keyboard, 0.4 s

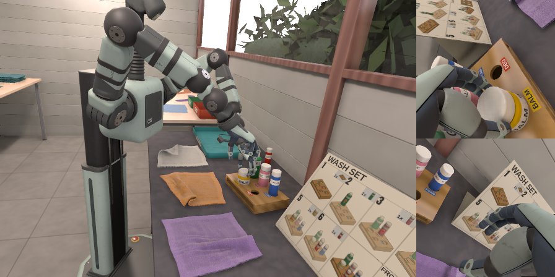R 129 324 733, 1 100 0, 100 -1 7, 49, tips 13 8 105, 20 70 105, 6 70 105, -8 34 55. L 194 488 962, 2 100 -2, -57 3 82, 43, tips 12 -9 104, 20 -64 105, 5 -64 105, -9 -36 47. Base. Camera 578, 3 34 94, 100 -8 0

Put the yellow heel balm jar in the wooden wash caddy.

L> f5 s1 x15
